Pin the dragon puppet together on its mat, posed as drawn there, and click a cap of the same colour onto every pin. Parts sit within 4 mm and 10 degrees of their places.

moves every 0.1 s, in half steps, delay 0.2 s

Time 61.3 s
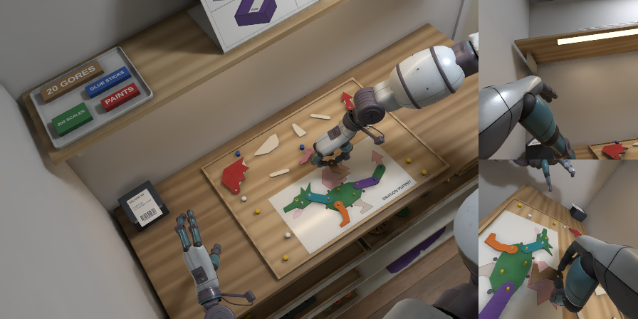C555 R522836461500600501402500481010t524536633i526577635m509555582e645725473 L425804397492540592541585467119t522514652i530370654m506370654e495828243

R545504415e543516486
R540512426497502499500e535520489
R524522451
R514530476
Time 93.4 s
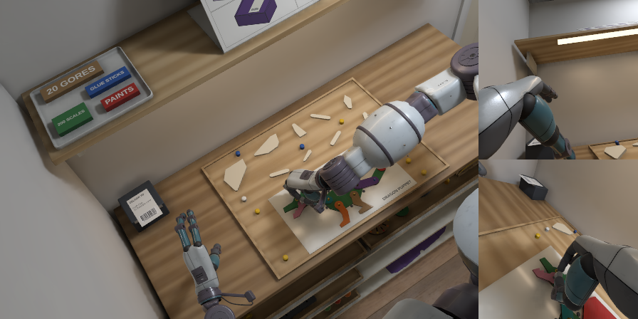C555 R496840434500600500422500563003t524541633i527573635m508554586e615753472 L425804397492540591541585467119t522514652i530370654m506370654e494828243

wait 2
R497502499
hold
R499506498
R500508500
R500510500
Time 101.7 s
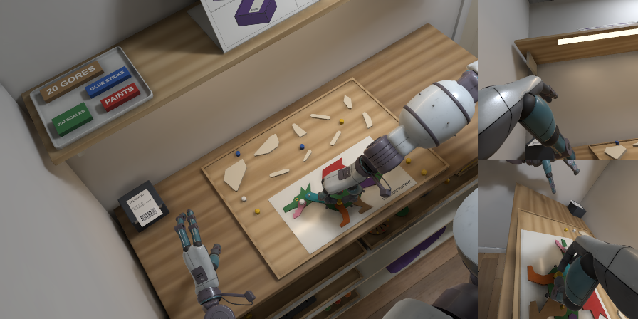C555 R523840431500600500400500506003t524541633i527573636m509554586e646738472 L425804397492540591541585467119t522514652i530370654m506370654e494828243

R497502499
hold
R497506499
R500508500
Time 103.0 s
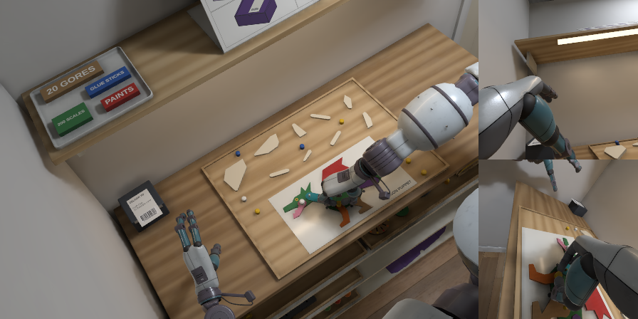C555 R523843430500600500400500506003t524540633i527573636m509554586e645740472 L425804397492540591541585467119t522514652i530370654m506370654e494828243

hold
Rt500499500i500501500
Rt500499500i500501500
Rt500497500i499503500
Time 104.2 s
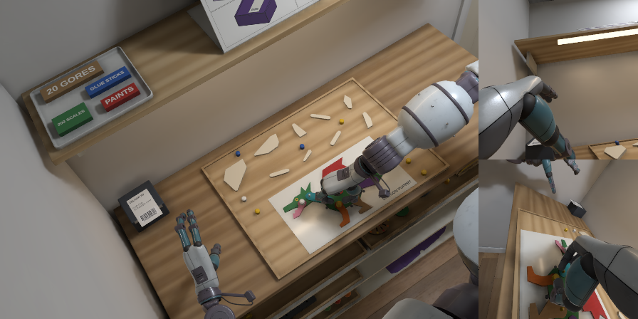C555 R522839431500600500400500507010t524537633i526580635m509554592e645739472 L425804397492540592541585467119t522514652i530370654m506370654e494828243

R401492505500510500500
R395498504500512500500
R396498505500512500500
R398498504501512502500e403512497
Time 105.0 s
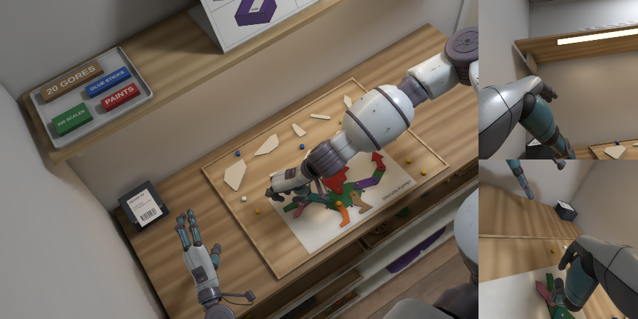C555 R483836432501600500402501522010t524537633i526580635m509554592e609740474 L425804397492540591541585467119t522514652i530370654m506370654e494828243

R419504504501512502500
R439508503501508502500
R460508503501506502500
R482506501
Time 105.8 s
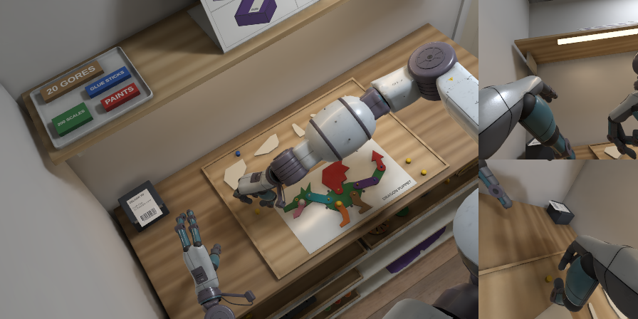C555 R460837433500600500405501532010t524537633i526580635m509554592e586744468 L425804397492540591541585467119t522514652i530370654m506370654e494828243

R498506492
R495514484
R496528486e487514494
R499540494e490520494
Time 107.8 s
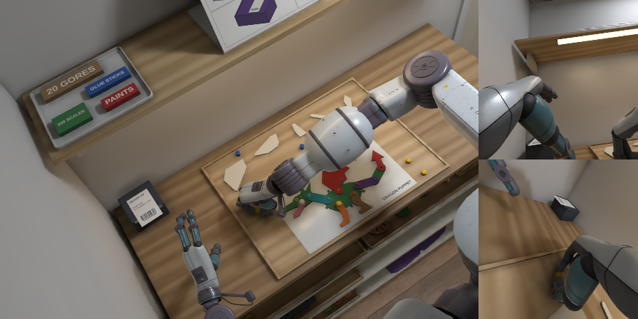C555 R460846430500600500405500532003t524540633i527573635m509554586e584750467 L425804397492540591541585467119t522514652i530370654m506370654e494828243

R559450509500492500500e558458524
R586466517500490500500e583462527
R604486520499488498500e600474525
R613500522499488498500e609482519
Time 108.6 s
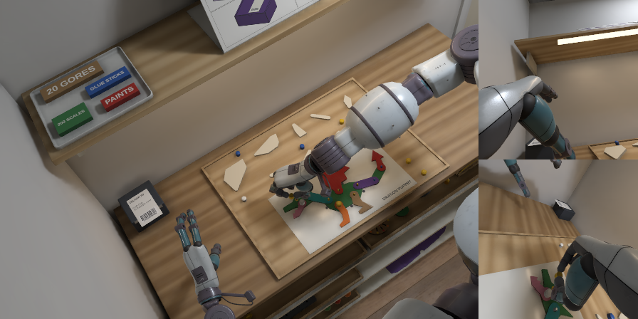C555 R490835436499600501402499520003t524540633i527573635m509554586e613739474 L425804397492540592541585467119t522514652i530370654m506370654e495828243

R610502521499488498500e607472493
R603506521499488498500e598472489
R592514518499488498500e587480486
R562522510499492498500e554494489
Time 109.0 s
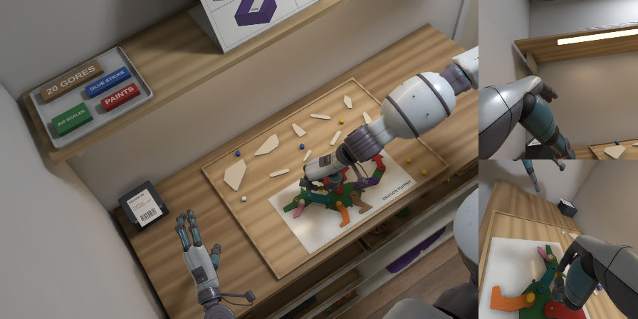C555 R513836441499600501401499511003t524540633i527573635m509554586e637735474 L425804397492540592541585467119t522514652i530370654m506370654e494828243

R532526507499496498500
R509518504
R501508502
hold
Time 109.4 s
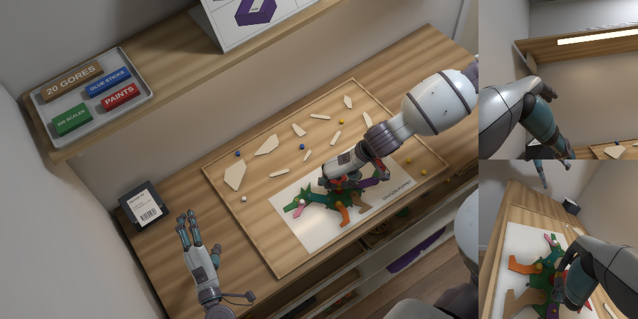C555 R524839443500600500400500506003t524540633i527573635m509554586e649734471 L425804397492540591541585467119t522514652i530370654m506370654e494828243

hold
R500502500
R498504501
R498506501
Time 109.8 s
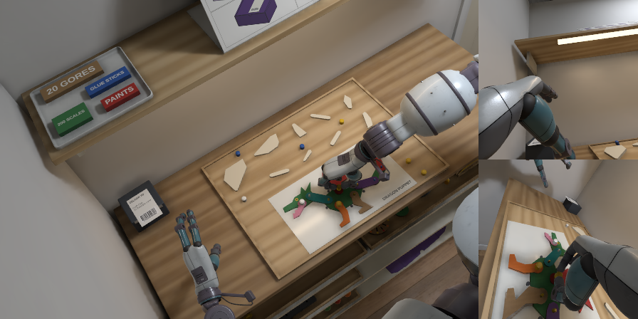C555 R524840443500600500400500506003t524540633i527573635m509554586e649734471 L425804397492540591541585467119t522514652i530370654m506370654e494828243

R498508501
R500510500
R500510500
R500506500
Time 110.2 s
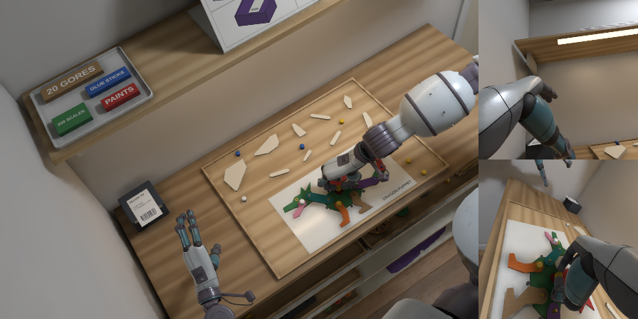C555 R524842443500600500400500506003t524540633i527573635m509554586e649734472 L425804397492540591541585467119t522514652i530370654m506370654e494828243

hold
hold
R500504500
Rt501502500
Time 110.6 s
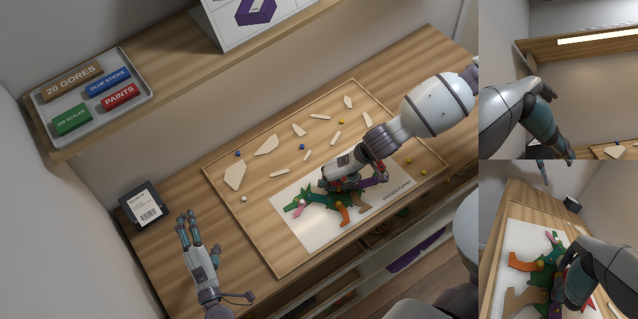C555 R524843443500600500400500506003t524540633i527573635m509554586e649735472 L425804397492540591541585467119t522514652i530370654m506370654e494828243

Rt500501500i500499500
Rt500499500i500501500
hold
Rt500499500i500501500
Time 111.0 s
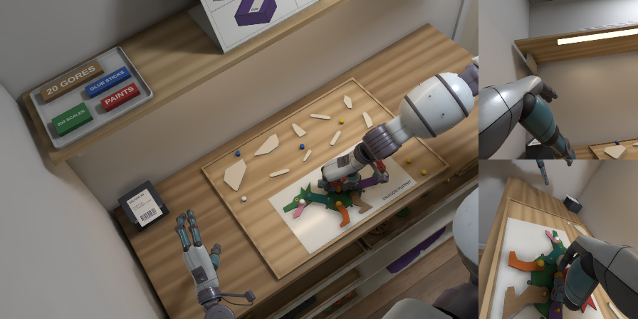C555 R524843443500600500400500506003t524540633i527573635m509554586e648736472 L425804397492540591541585467119t522514652i530370654m506370654e494828243

Rt500499500i500501500
Rt500497500i500503500
Rt500496500i499504500
Rt500498500i499504500m500500503
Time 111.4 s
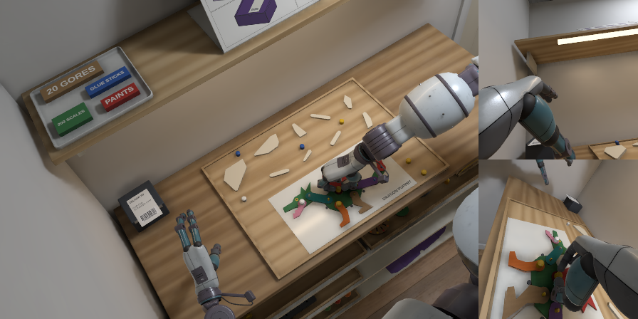C555 R524843443500600500400500506005t524539633i527575635m509554586e648736472 L425804397492540591541585467119t522514652i530370654m506370654e494828243

R500498500m500500505
R500484500m500500505
R499470505m500500504
R485464530
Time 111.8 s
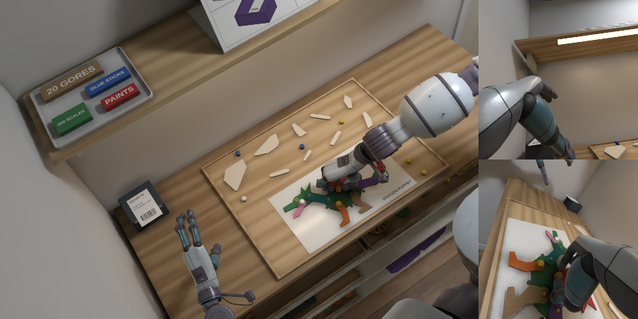C555 R524843443500600500400500506010t524536633i526579635m509554589e648736472 L425804397492540591541585467119t522514652i530370654m506370654e494828243

R471468557500502500500e478464506
R459482580500504500500e464464510
R453492590500504500500
R454500595499504498500
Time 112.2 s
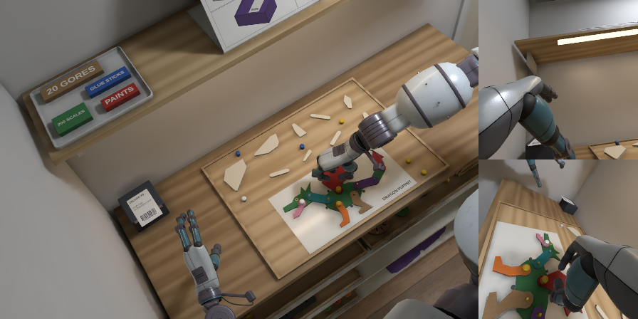C555 R520836451500600500400500507010t524536633i526579636m509554592e647731472 L425804397492540592541585467119t522514652i530370654m506370654e494828243

R452496596500506500500
R452498596501506502500e444480507
R455502594501506502500e449498504
R457500588e462518502
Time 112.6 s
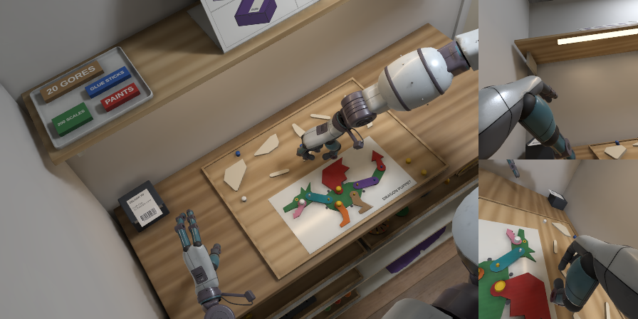C555 R510836471500600499401501511010t524536633i526579636m509554592e637725474 L425804397492540591541585467119t522514652i530370654m506370654e494828243

R463502580502504499500e466524501
R473510560502504499500e470518504
R481512539e478512502
R492506518501502502500
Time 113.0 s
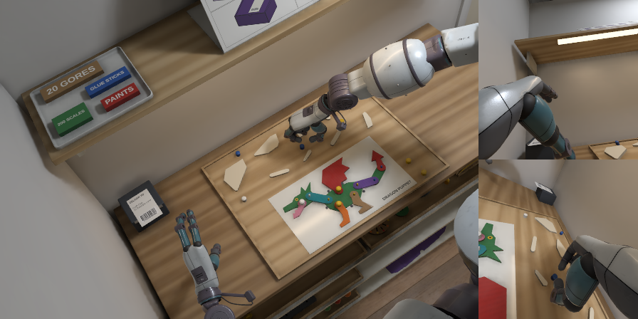C555 R501836488501600499401501514010t524536633i526579636m509554592e628726475 L425805397492540591541585467119t522514652i530370654m506370654e495828243

hold
hold
hold
R495500491
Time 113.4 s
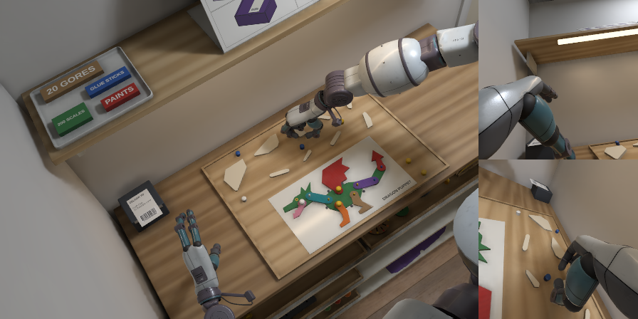C555 R500837492500600499401500515010t524536633i526579636m509554592e625728475 L425804397492540591541585467119t522514652i530370654m506370654e494828243

R493504483
R494518482
R497532488
R501538495
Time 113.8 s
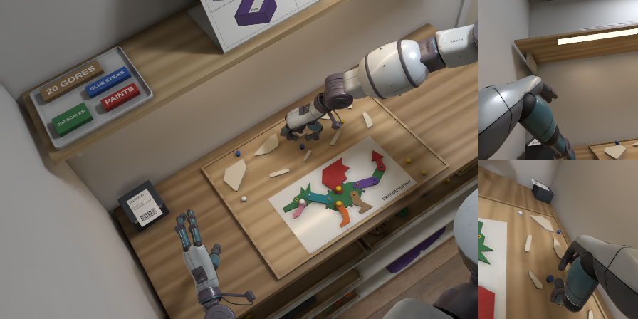C555 R499838490500600500401500515010t524536633i526579636m509554592e624728475 L425804397492540591541585467119t522514652i530370654m506370654e494828243

R502536499
R501526502
R500518500t500502500i500498500e491504501
R497506499t501505500i501495500
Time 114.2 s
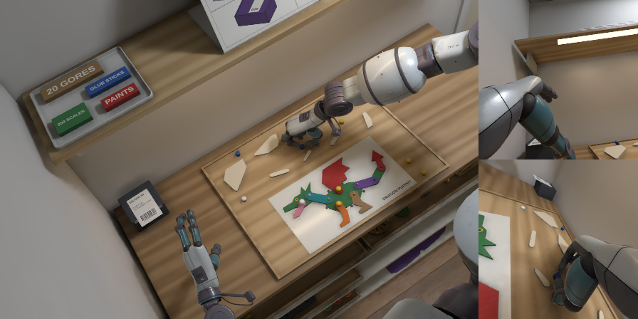C555 R499845489500600500401500515010t524536633i526579636m509554592e623732475 L425804397492540591541585467119t522514652i530370654m506370654e494828243

Ri501495500
R501502497t500503500i501495500
Rt500502500i501495500
Rt500499499i500499499
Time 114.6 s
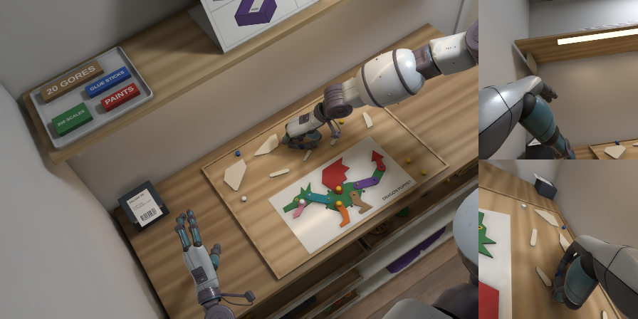C555 R498847488500600500401500515004t525540633i527575636m509554592e621732475 L425804397492540591541585467119t522514652i530370654m506370654e494828243

Rm500500497
Rt500502499i500497499m500500496
Rm500500496
Rm500500497
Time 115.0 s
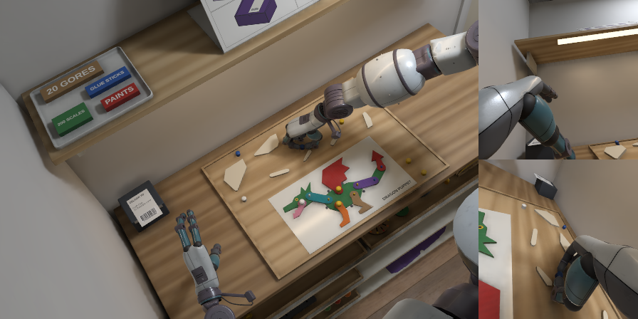C555 R499847488500600500401500515004t524539633i527574635m509554591e621733475 L425804397492540591541585467119t522514652i530370654m506370654e494828243

Ri500498499m500501497
R500498500
R500482500m500500499
R506464499
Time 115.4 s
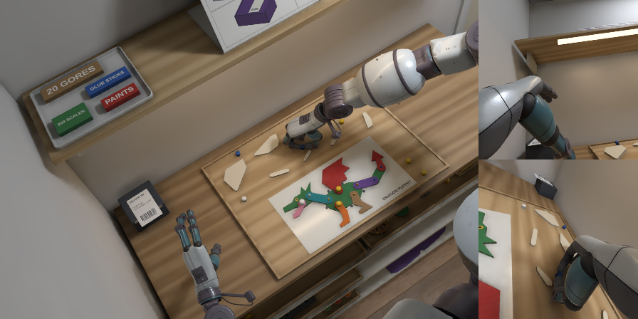C555 R499847488500600500401500515003t524540633i527572636m509555586e621733475 L425804397492540591541585467119t522514652i530370654m506370654e494828243

R528450488500504500500
R556448474500508500500
R583464463500510500500e593480492
R597486457500512500500e603496486
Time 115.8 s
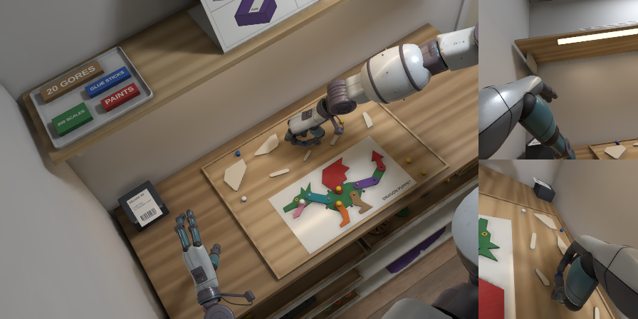C555 R502839487500600500401500517003t524540633i527573636m509554586e626729475 L425805397492540591541585467119t522514652i530370654m506370654e494828243

R603500454499512498500e609508480
R604502453499512498500e610514475
R603500454499512498500e609512468
R603502454497512499500e608512462
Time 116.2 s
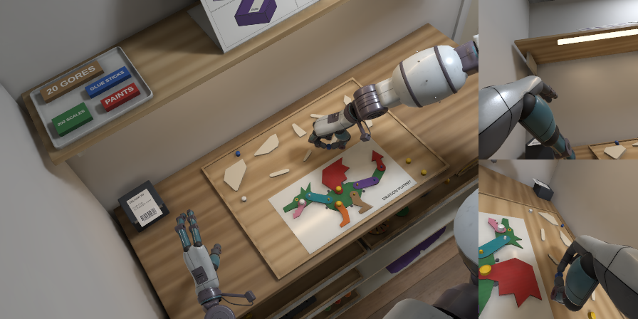C555 R523836478500600501403500525003t524540633i527573636m509554586e647728472 L425804397492540592541585467119t522514652i530370654m506370654e495828243

R604500455498512501500e606508456
R605504454499512498500
R597508457499510498500
R584512462499510498500
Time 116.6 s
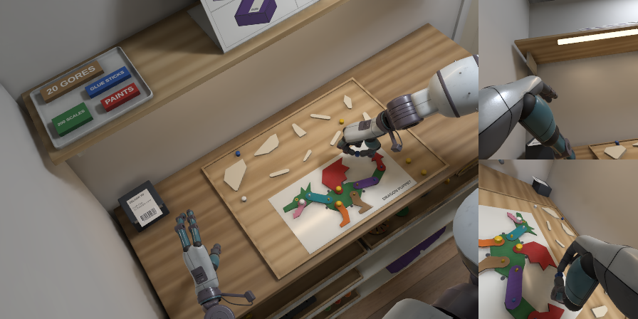C555 R544836468500600500406499534003t524540633i527573636m509554586e671731464 L425804397492540591541585467119t522514652i530370654m506370654e494828243

R556522474
R527528487499504498500
R507520496
R500508500500500500500
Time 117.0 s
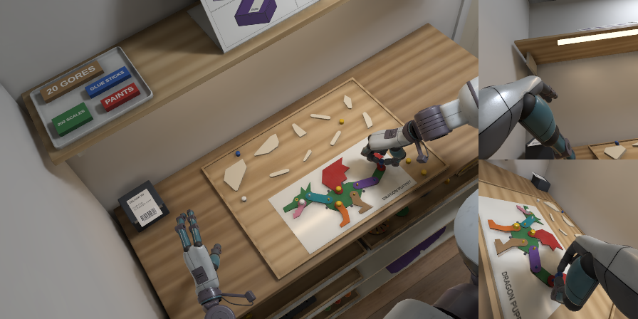C555 R560839461500600500408500539003t524540633i527573636m509554586e687733455 L425804397492539592541585467119t522514652i530370654m506370654e494828243

hold
hold
hold
hold
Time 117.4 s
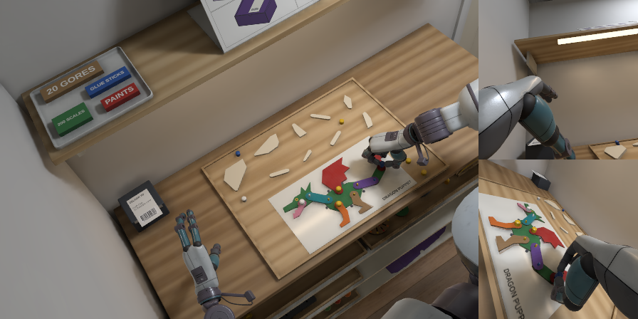C555 R560841461500600500408500540003t524540633i527573636m509554586e687734455 L425804397492540591541585467119t522514652i530370654m506370654e494828243

R498502501
R496504500
R497506499
R500506500
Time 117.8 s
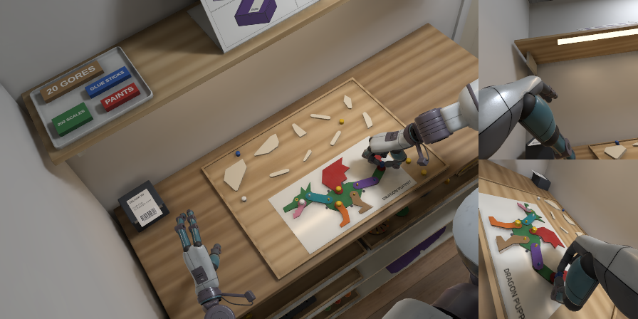C555 R560841461500600500408500540003t524540633i527573636m509554586e687734455 L425804397492540591541585467119t522514652i530370654m506370654e494828243

R500508500
R500510500
hold
hold
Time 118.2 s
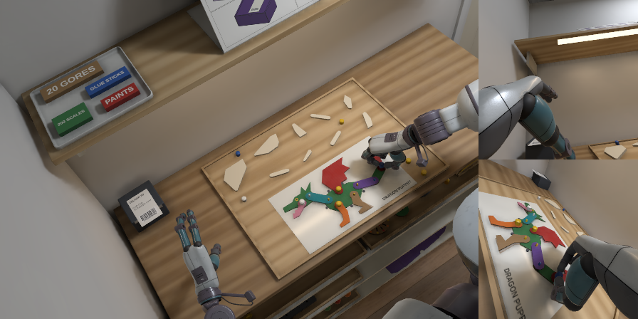C555 R560843461500600500408500540003t524540633i527573636m509554586e686734455 L425804397492540591541585467119t522514652i530370654m506370654e494828243

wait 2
R500502500
R500504500t501502499i500499499
Rt500501500i500499500
Rt500499500i500501500
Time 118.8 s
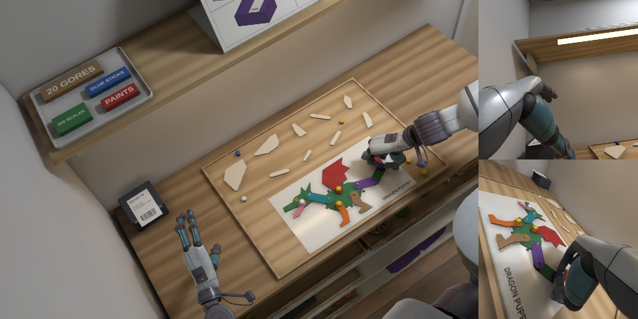C555 R560843461500600500408500540003t524540633i527573636m509554586e686734456 L425804397492540591541585467119t522514652i530370654m506370654e494828243

hold
Rt500499500i500501500
Rt500498500i500501500
Rt500496500i500503500
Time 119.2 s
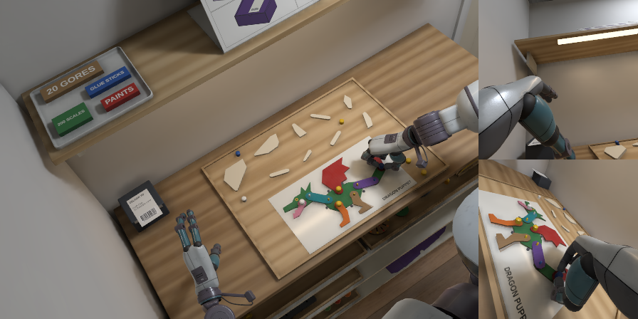C555 R560844461500600500408500540005t524539633i527574636m509554586e686735456 L425804397492540591541585467119t522514652i530370654m506370654e494828243

Rt500496500i499504500
Rt500498500i499505500m500500503
R500496500t500501500m500500505
R500482500m500500505
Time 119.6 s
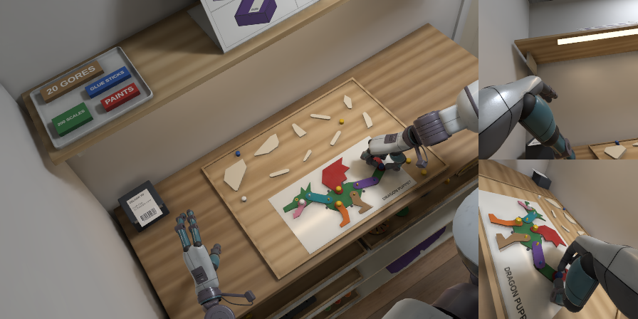C555 R560844461500600500408500540010t524536633i526577636m509554586e686735456 L425804397492540591541585467119t522514652i530370654m506370654e494828243

R508466502m500500504
R539462512
R572470520
R591484528
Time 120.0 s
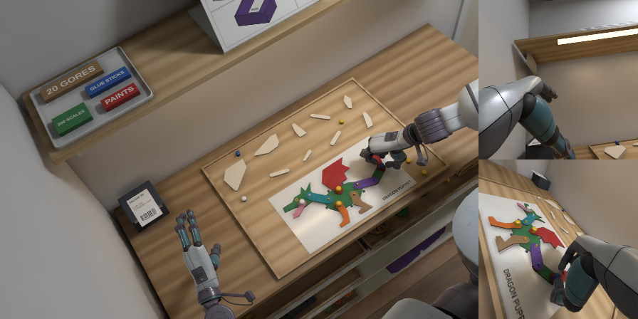C555 R560840462500600500408500540010t524536633i526580636m509554591e688734455 L425804397492540591541585467119t522514652i530370654m506370654e494828243

R592498527
R571508523
R546510515
R520508507
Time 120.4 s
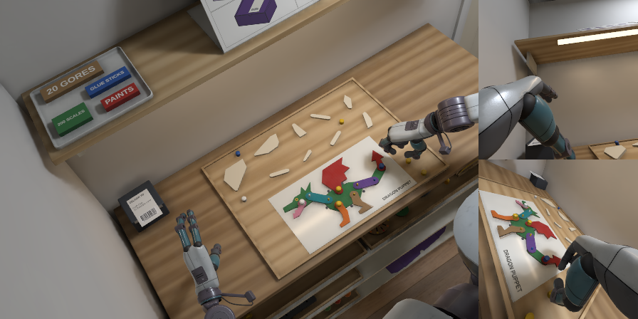C555 R577836466500600500408500540010t524537633i526580636m509554592e704731442 L425804397492540592541585467119t522514652i530370654m506370654e494828243

hold
hold
hold
R495504491
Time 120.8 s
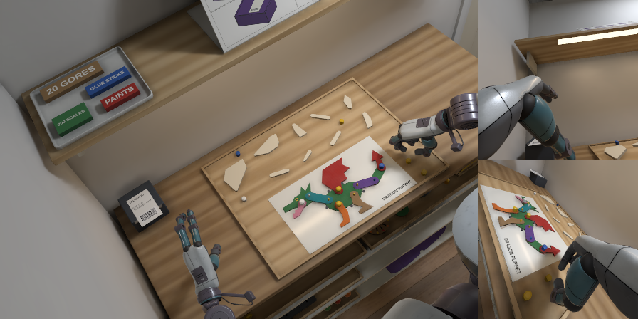C555 R583837468500600500408500540010t524537633i526580636m509554592e708731438 L425804397492540591541585467119t522514652i530370654m506370654e494828243

R491512484
R493530483
R496542493
R499540498
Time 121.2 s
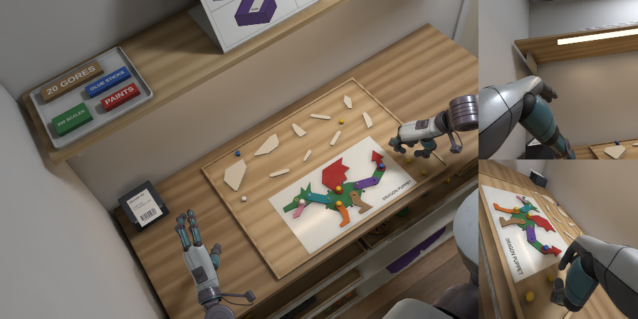C555 R582839467500600500408500540010t524537633i526580636m509554592e707731439 L425804397492540591541585467119t522514652i530370654m506370654e494828243

R500526500t500501500i500498499
R502514499t500504500i501494499
R501504497i501495500
R499500498t500503500i500495500
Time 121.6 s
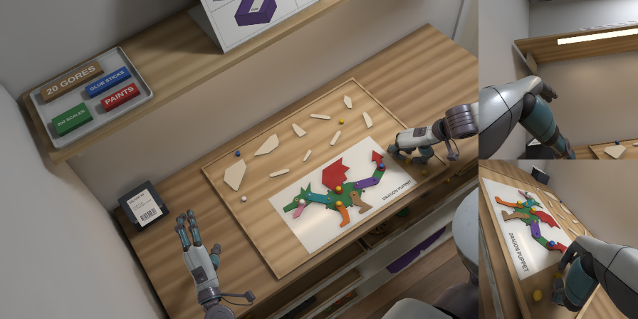C555 R582846466500600500408500540010t524537633i526580636m509554592e704732442 L425804397492540591541585467119t522514652i530370654m506370654e494828243

Rt500502500i500495500
Rt500498500i500499500
Rt500500499i500499499m500500499
Rm500500496
